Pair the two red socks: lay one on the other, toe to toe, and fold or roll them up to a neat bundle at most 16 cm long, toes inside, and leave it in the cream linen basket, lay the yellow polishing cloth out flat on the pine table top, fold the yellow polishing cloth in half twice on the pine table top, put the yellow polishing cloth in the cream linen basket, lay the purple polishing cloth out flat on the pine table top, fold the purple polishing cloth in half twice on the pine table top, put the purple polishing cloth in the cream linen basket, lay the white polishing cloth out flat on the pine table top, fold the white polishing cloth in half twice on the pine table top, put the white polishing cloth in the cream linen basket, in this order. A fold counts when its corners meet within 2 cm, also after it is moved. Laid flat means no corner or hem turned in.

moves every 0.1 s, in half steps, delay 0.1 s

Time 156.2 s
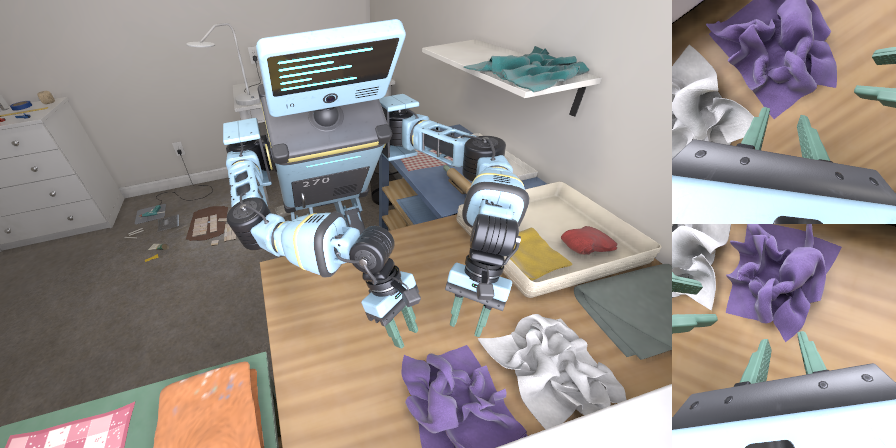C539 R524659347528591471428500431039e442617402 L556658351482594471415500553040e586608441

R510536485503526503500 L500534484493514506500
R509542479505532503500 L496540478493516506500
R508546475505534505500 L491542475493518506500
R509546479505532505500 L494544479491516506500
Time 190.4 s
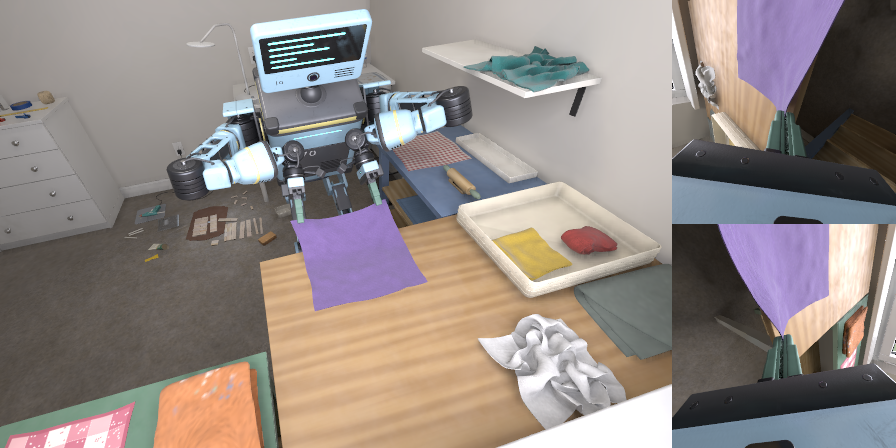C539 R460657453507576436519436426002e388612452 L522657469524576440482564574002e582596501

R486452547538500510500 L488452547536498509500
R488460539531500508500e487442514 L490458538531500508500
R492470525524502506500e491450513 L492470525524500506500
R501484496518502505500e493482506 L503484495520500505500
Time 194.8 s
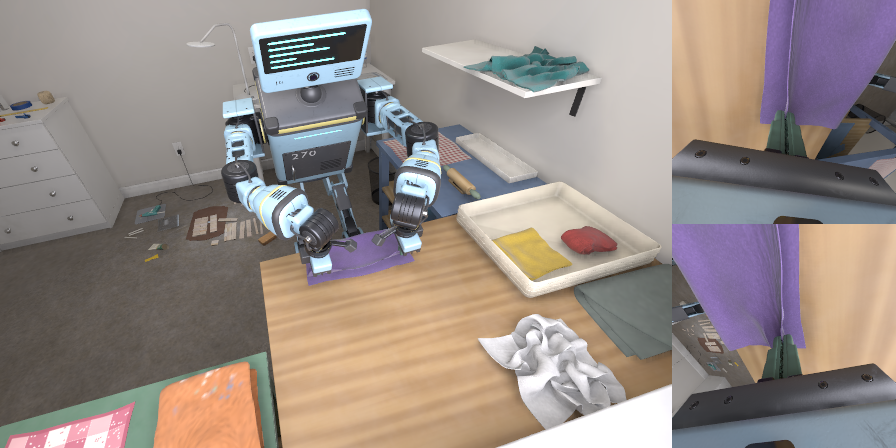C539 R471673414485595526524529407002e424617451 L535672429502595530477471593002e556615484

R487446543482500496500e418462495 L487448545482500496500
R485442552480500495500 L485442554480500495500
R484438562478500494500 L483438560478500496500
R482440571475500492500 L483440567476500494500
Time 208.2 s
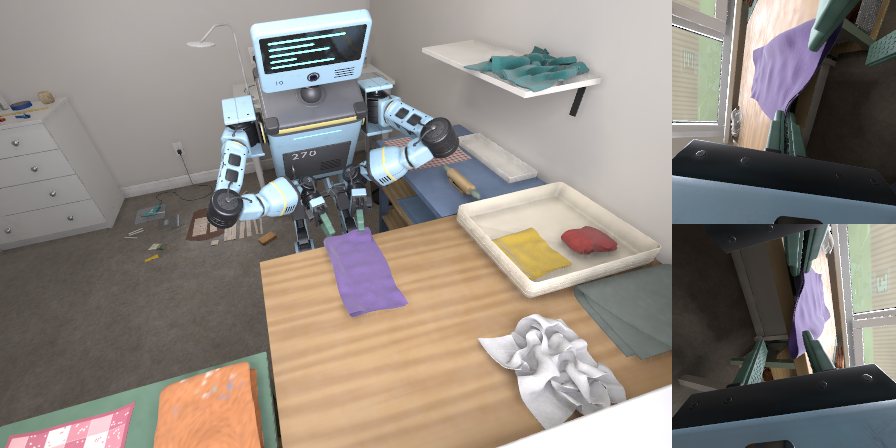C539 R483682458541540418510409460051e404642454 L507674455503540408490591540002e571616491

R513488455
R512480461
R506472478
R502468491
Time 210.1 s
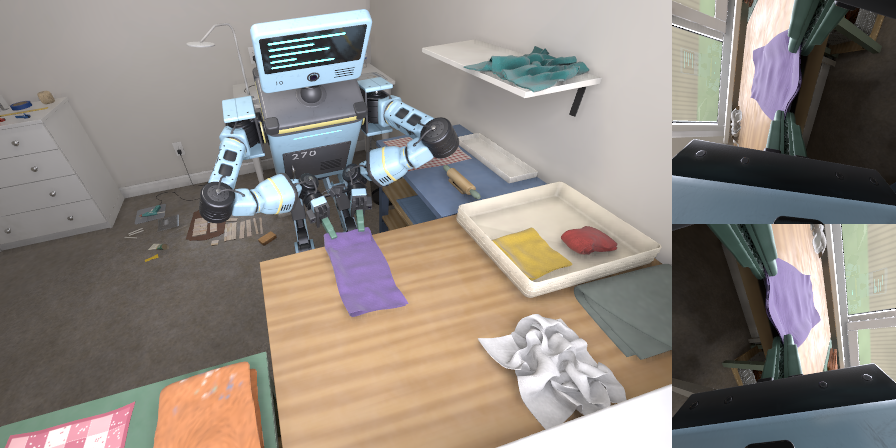C539 R485675449540540418510409461003e401634452 L507674455503540408490591540002e571616491

R497458511529500509500e490454492 L499460511529500507500
R494450516536500509500e486450493 L496452518536500509500
R492448525538500510500 L493448527538500510500
R490448534538500510500 L491448536538500510500
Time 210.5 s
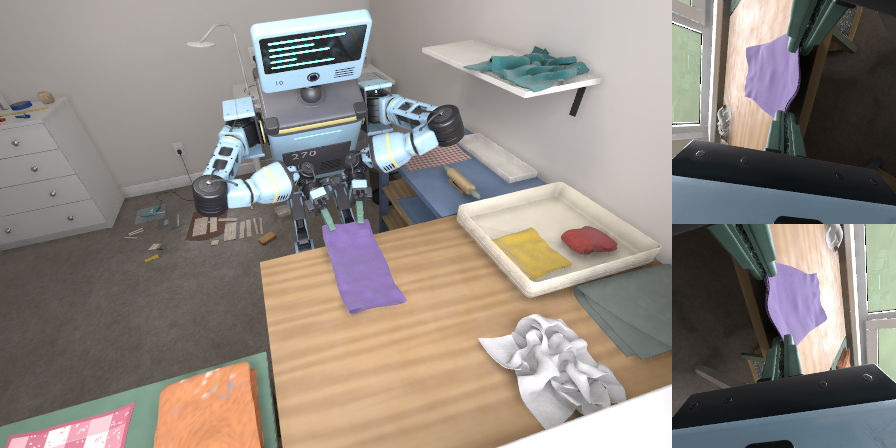C539 R484666452537560429515421441003e398623450 L506665458500560420485579560002e578603496

R490450538538500510500 L489452542538500509500e513438525
R488452540538500510500 L488452547539500508500
R489450542538500510500 L488450549540498510500
R489452542538500510500 L490450546538498510500
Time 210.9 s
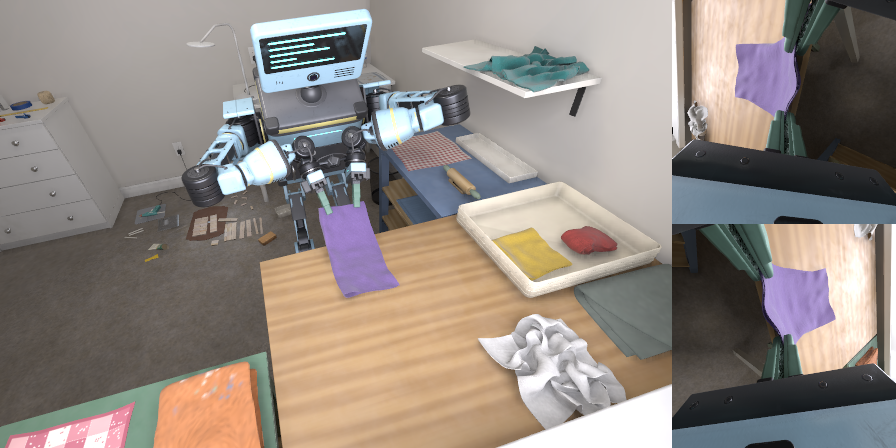C539 R482654460532580449520442421003e397615450 L503654467495580440480558579002e581591502

R491458538531500508500 L490458540531500508500
R494470524525500508500 L493470527524500506500
R501484496518500505500 L503486495519500503500
R509496464516500504500 L512496460516500504500
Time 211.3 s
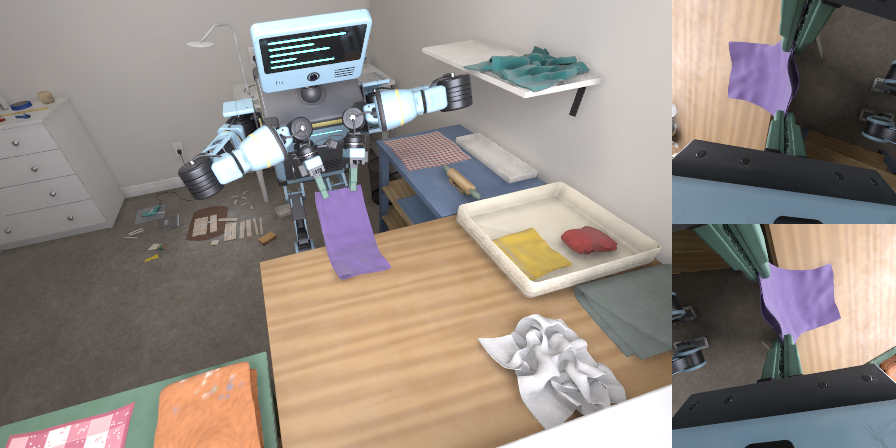C539 R481646466528590467523461411003e398611450 L502645474491590458478539589002e583587505

R517502440518500504500 L517502433518500505500
R520502428518500505500 L520504420518500505500
R516502436516500504500e502500499 L518502429516500504500e495514489
R512502453511500503500 L515502448511500503500e491508490
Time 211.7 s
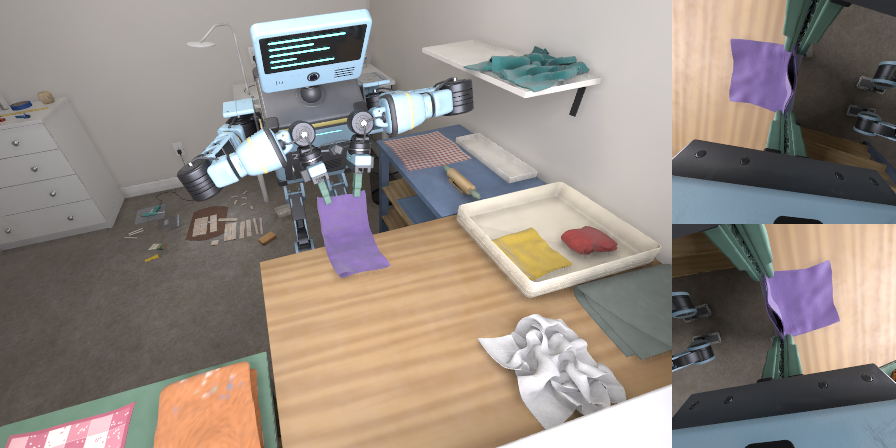C539 R483646455525594478523472407003e397613450 L505646462488594469477528593002e584591504

R506500476506500500500 L508500475e495502495
L502500493
hold
R498500501
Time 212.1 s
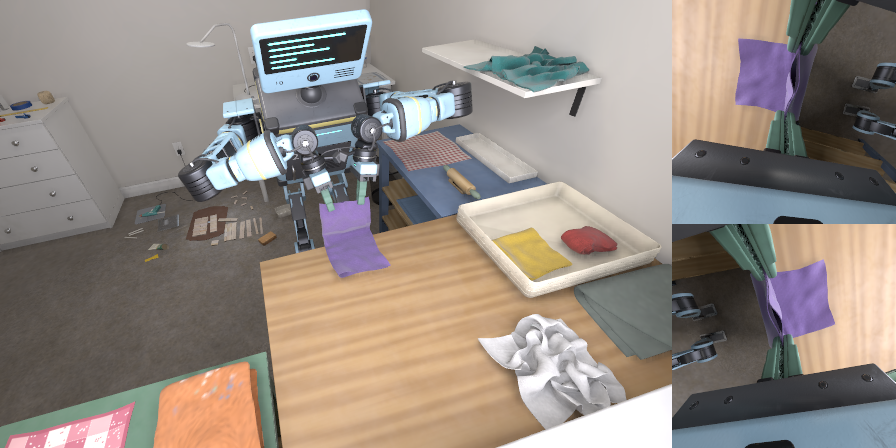C539 R485646449524596484524478405003e397613450 L507646455486595474476523594002e583592503

L500500500502500499500
R500500500
hold
hold
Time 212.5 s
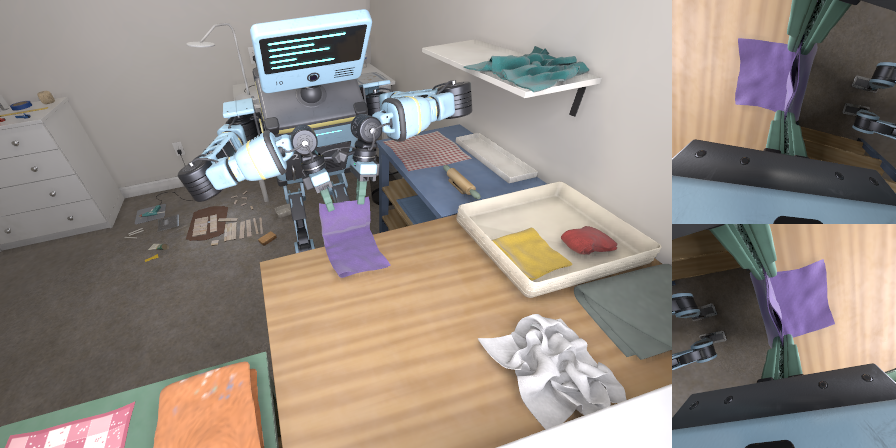C539 R485646449524596483524478405003e397613450 L507646455487596474477522595002e583592503

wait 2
R508504483509500502500 L509506481509500502500
R517510464518500505500 L518512458518500504500
R525520448527500507500 L525522439527500507500
R528530436531500508500 L528530428531498508500
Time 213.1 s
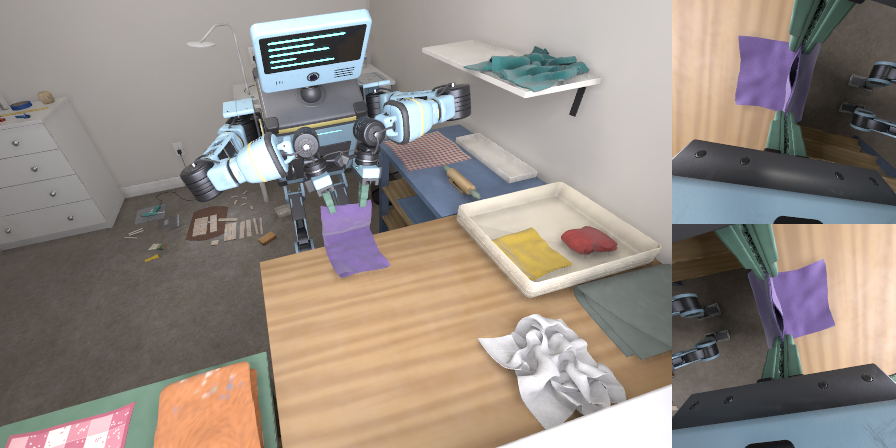C539 R487648444522597492524487404003e402615450 L509647449485597483476513596002e581596500

R525548433534500510500 L524548429534498510500
R520562437533500508500 L520562435531500508500
R514568444529500507500 L515568442529500507500e443548459
R513568449525500508500 L513566449526500505500e433544458
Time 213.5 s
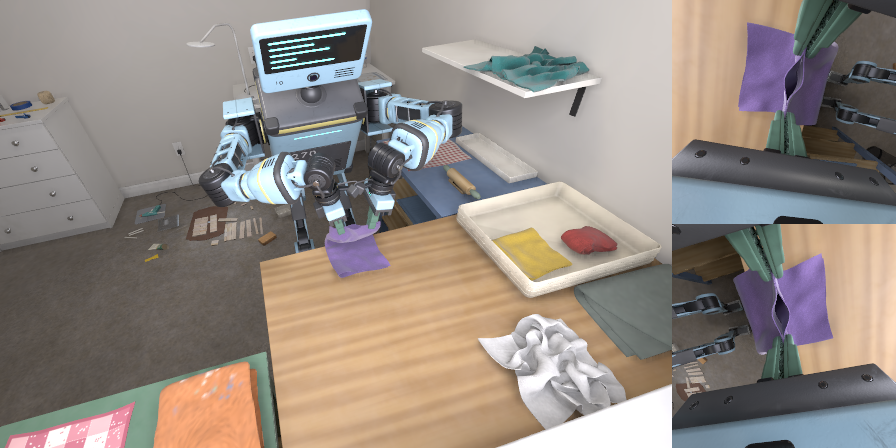C539 R492657432516598514525510404003e412619450 L513657436479598505476490597002e573604493

R513564455522500506500 L513564455522500506500e432544464
R510560462520500505500 L512560461520498505500
R508550467516500504500 L510550468515498502500
R507542473512500505500 L505540474513500501500
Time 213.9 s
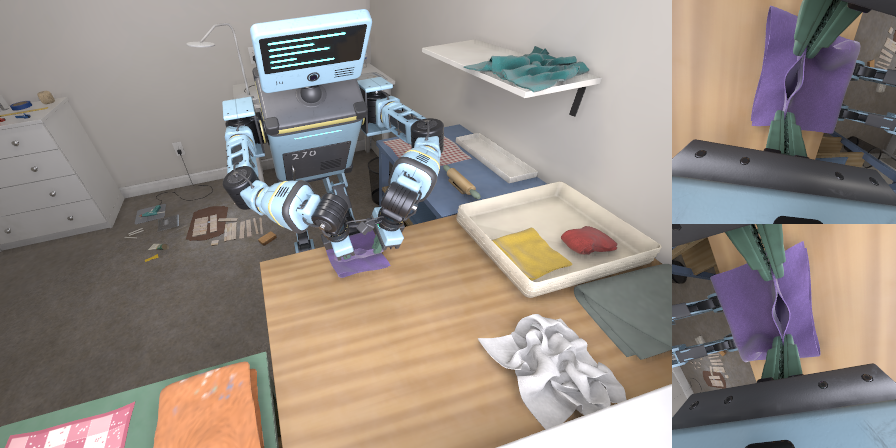C539 R494671422512594532524528407003e427623452 L516670426474594522477471593002e558614485

R505526486 L504522484506500500500
hold
R499500498500502500500 L502500499500498500500
hold
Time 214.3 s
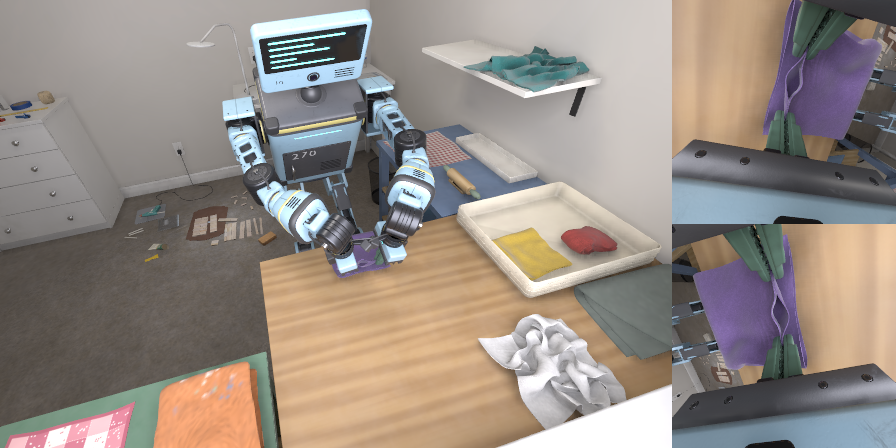C539 R495677418510592537523534409003e438624455 L517676422473592528477466591002e547619482

L501502498
hold
hold
R500500500500500500510 L500500500500500500510
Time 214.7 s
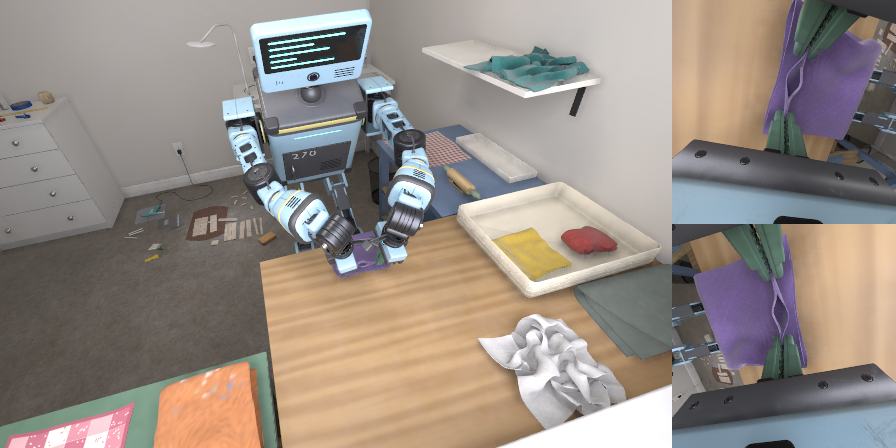C539 R495677418510592537523534409003e438624456 L517676422473592528477466591002e547619482

hold
hold
hold
R500500500500500500511 L500500500500500500511
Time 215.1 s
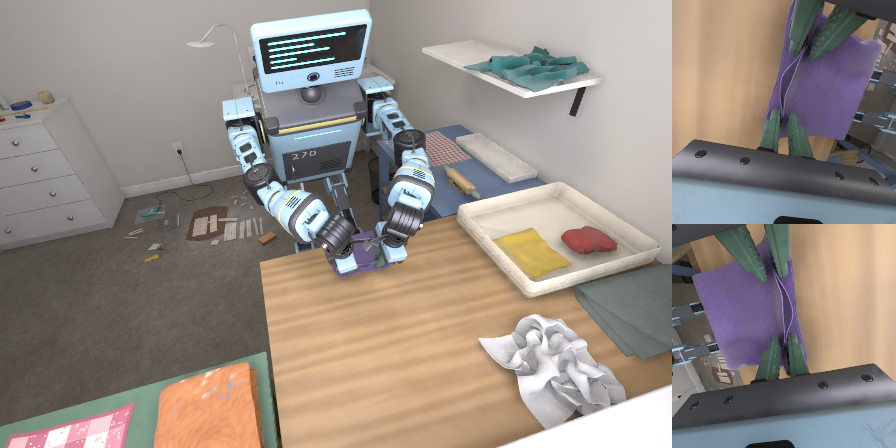C539 R495677418510592537523534409013e438624456 L517676422473592528477465591012e547619482

R501498496496500499500 L501498496495500497500
R501496489489500497513 L504496491489500497513
R503492487484500496500 L505494486482500496500
R504490484482500495511 L504492484481502497512
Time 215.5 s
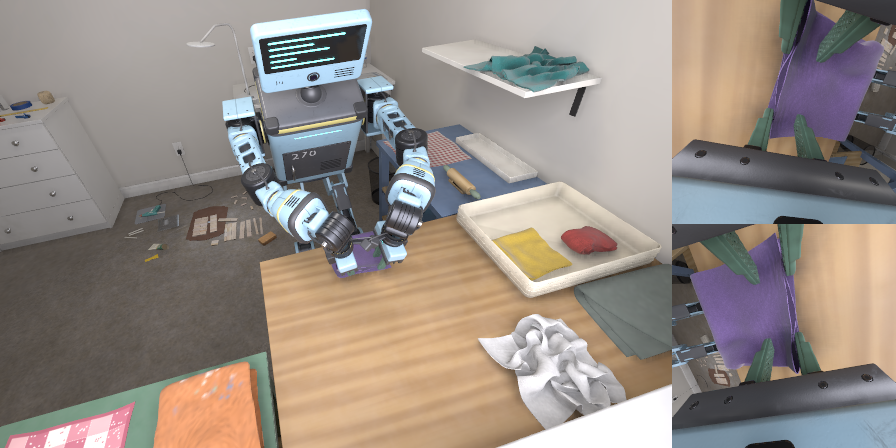C539 R495676417511594534523530408037e436624455 L517675421474593524476469592037e549618482

R504490484480500495500 L504488482482500495500
R504488484480500495500 L504486482482500495500
R503480487482498495500 L501480489480500495500
R500470492482498495487e464482489 L503470497478500494509
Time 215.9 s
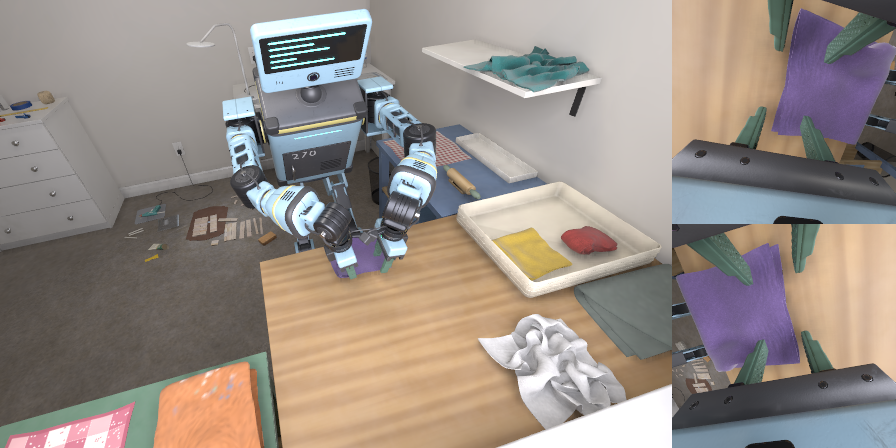C539 R496674414514597520524516404048e429623453 L518673418478597511476483596049e555615484

R494470502484496494500 L500468516477500492500e556460524
R487478514488490495500 L496476538478500489500
R480484520491486496483 L494480553478500487508
R478486525493484496500 L491480565475500486500
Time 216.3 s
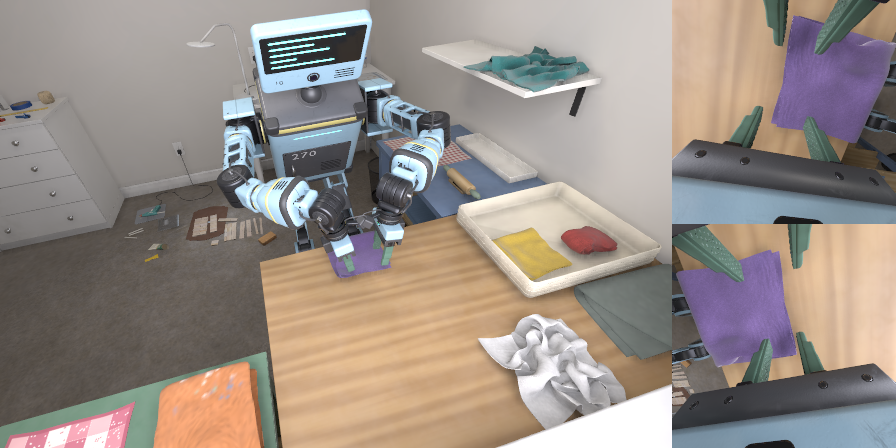C539 R494668415518598508530503405029e418621450 L518667422485599492475504597064e570606491

R478486527493484496489 L488480570475500486504
R481490522495488497500 L489484559480500489500e531462529
R485494514498492499500 L493490541488500493500e517474518
R493498506498496499500 L497496521495500495500
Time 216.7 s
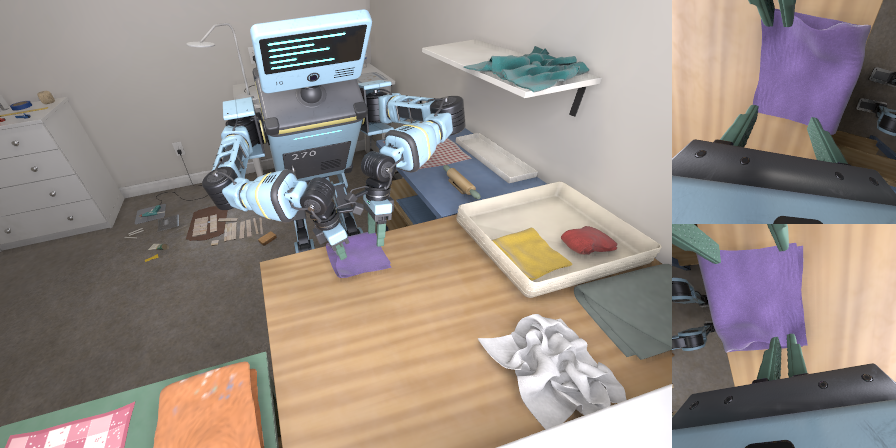C539 R490665420520598505539497408010e410621450 L516663435495597475476523594070e578598497

hold
hold
R500500500
R501500502500498500500 L497500503498500499497
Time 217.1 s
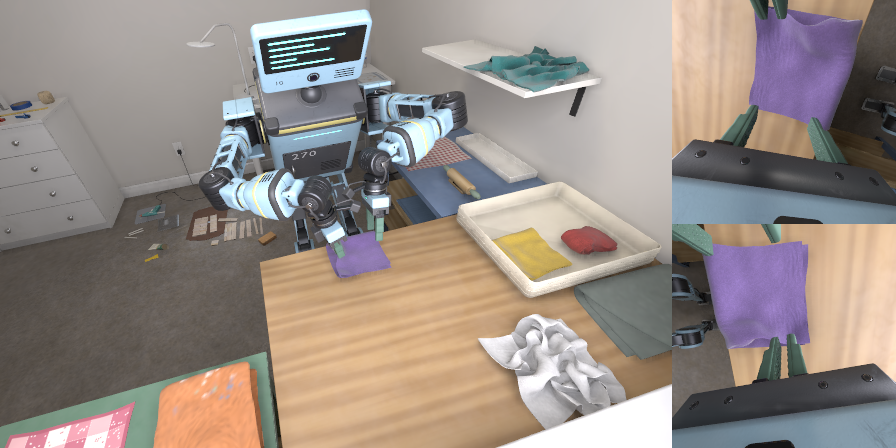C539 R490665420520598505540496409010e409621450 L516662437496596474476524594070e578598498

R504502507500496500500 L492502508489500497500
R509502512500494500503 L486504518479498493495
R512504515500492500500 L482506526472498489500
R515504519498492501494 L477506531465498485494
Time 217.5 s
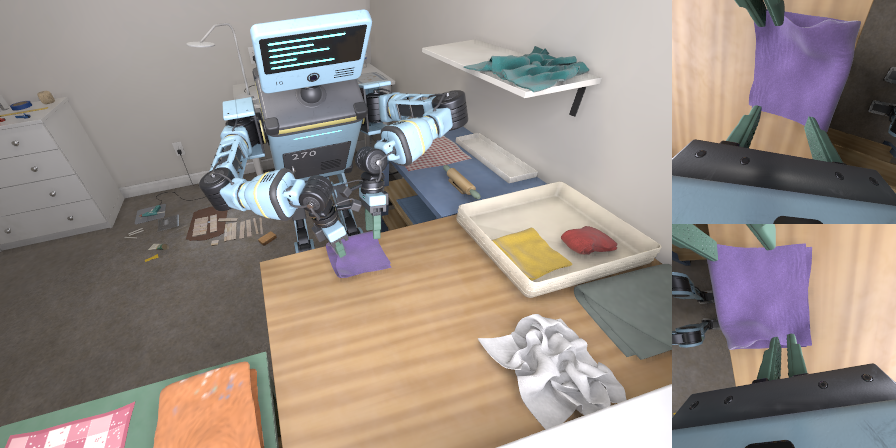C539 R491665422520598505543496410013e409621450 L514663439499594466476532592061e579597498

R515506519498492499500 L473506532463496485500
R515506519498492499493 L474504534463496487495
R515504519498490501500 L474504534465496487500e462498475
R515504519498490501495 L476504533465496485495e448498468
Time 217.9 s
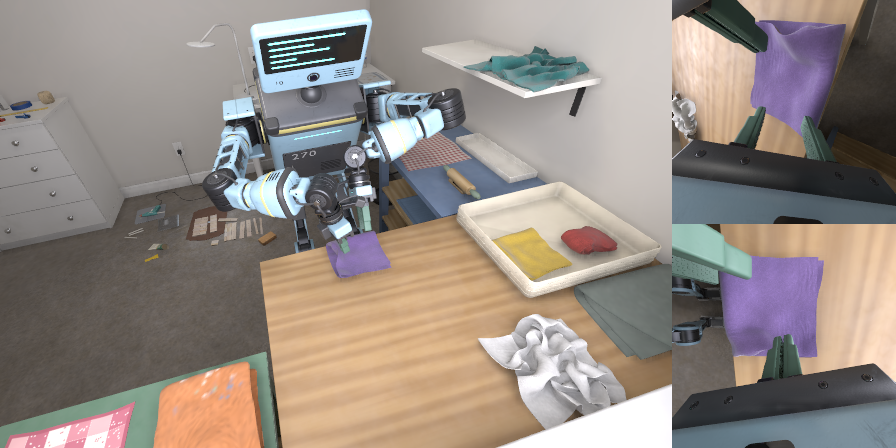C539 R494667426520598505548494413003e411622450 L509664446509581443479558579050e575596496

R515504519498490499500 L474504534463498485500
R515508517498492499500 L475506530463498485500
R516510514500494500500 L477512523463498487500
R515516510 L479522516464498489500
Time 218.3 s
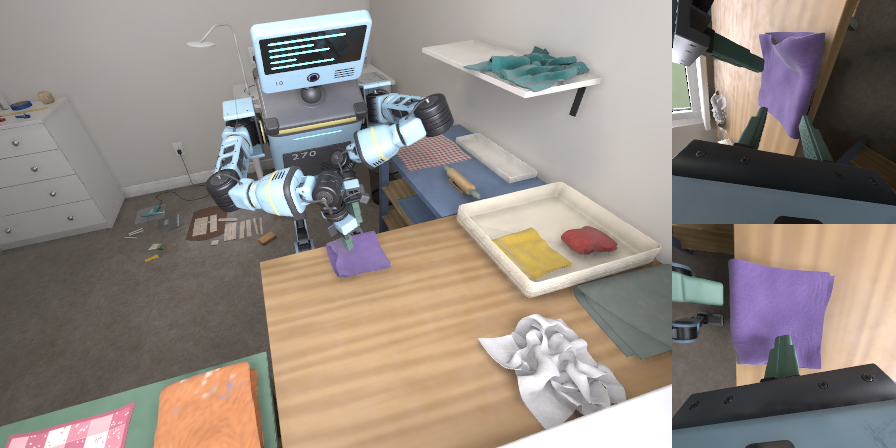C539 R497668429520598505554493416000e413623450 L504665453518562423485579560045e562598489

R516518506500500500500e513504503 L480530510462498490500
R518520505e513502503 L481532505462500490500
R518522505 L480532503464500491500e412544480
R516528504 L483530498467500492500e399516486
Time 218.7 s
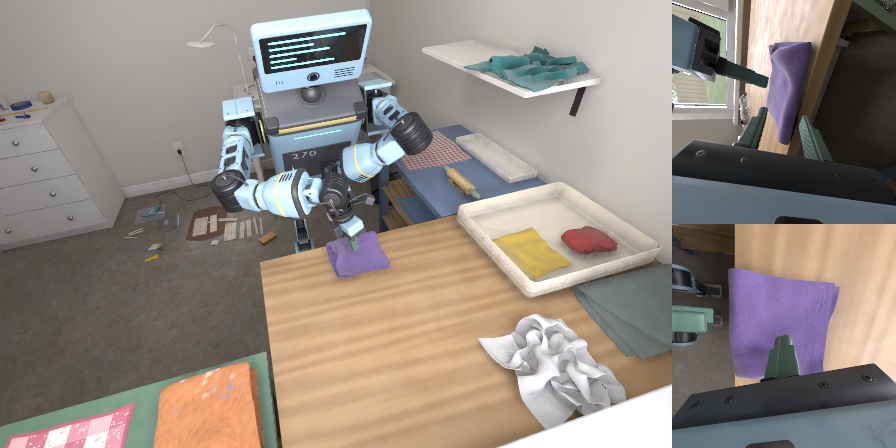C539 R501672431520598505555493417000e417625450 L499672456523533408492594532045e541610481

R513534503 L490520480476500494500e426500493
R506534507 L498510469486500495500e468498498
R497522521 L501506481
R493504535
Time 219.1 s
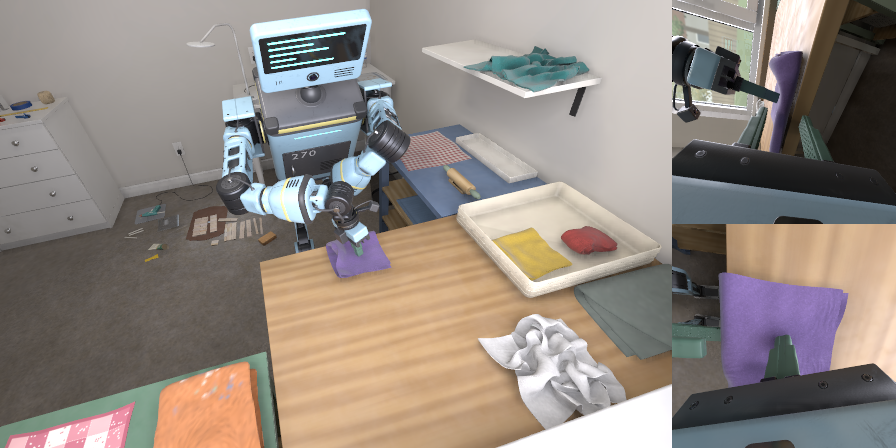C539 R503678432520598505555493417000e419627451 L497676452524517404496598517045e531610480

R489504542
R489504536
R493502521 L502500499
hold
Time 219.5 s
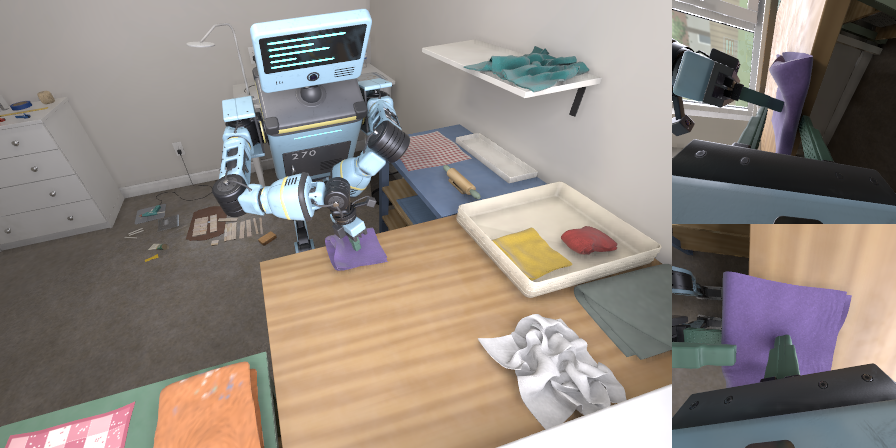C539 R502678440520598505555493417000e415629451 L497676452524517404496599517045e531610480

hold
L500500500500500500460
L500500500500500500460
L500500500500500500460
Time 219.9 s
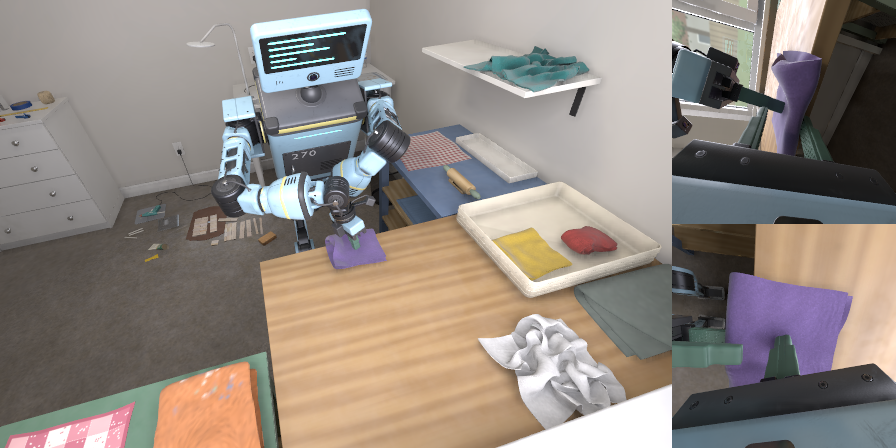C539 R502678441520598505555493417000e415629451 L497676452524517405496598517037e531610480

L500500500500500500470
hold
hold
hold
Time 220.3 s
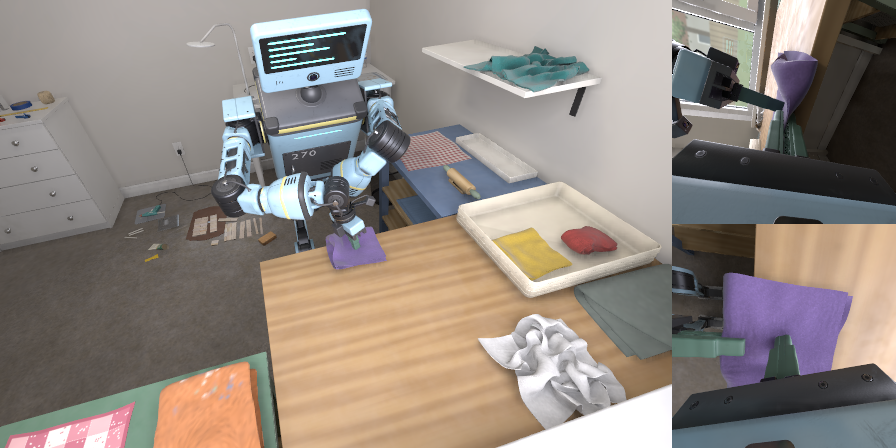C539 R502678441520598505555493417000e415629451 L497676452524517405496598517004e531610480

hold
R490480494
R475454486500498500500 L500498500502500501500
R453438471501494502500 L501490498509500502500
R432440462503490503500 L501480498518500504500
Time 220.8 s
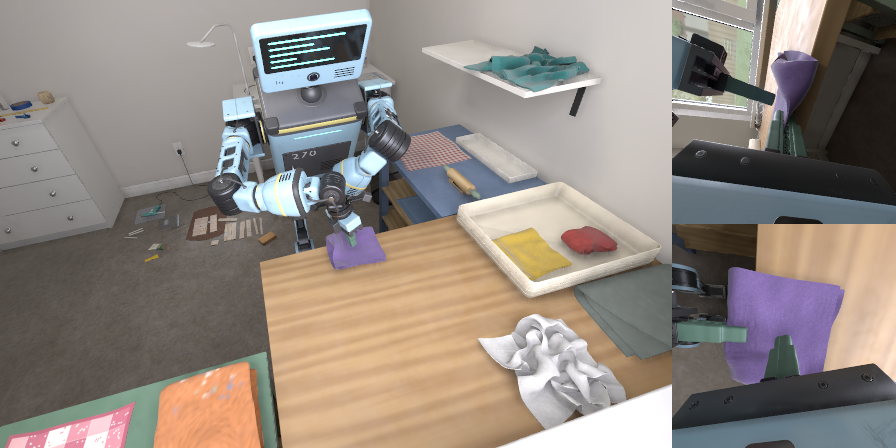C539 R496670438519598506557493418000e410625450 L497675452524520405495598520004e532609480

R420448455503486505500e445466496 L503472497524500506500
R413456455504482507500e448470500 L504468499529500509500
R416462456504484507500e453478502 L506462498534500510500
R425466460503488505500e459478503 L507458496534500510500
